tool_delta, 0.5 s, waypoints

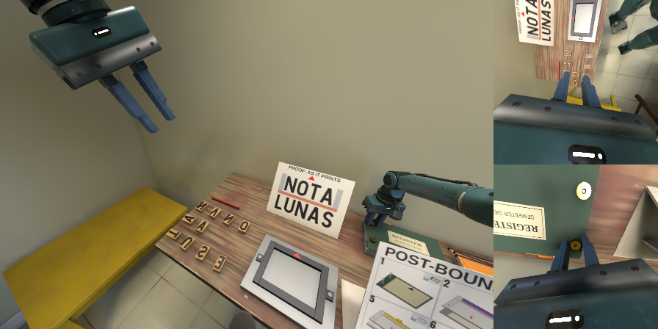R 494 541 424, 0 100 0, -99 0 14, 25. L -139 78 258, 32 93 17, -55 33 -77, 24. Base. Camera 591, 0 54 84, 100 0 0

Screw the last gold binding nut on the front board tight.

R500500500500499385500 B500500500
